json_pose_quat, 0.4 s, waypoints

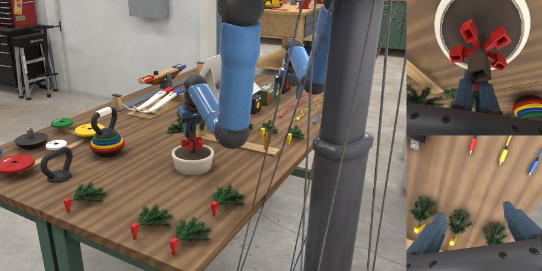R 495 -496 160, 13 0 -99, -67 -74 -9, 94. L 492 77 132, 33 -9 -94, 27 96 0, 13. Base. Camera -724 1010 763, 71 -59 -39, -64 -77 -1
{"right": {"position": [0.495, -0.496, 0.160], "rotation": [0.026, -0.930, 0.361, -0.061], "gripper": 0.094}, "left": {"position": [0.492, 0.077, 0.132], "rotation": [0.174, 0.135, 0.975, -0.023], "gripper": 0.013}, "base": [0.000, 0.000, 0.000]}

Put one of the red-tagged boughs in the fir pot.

{"left": {"gripper": 0.025}}
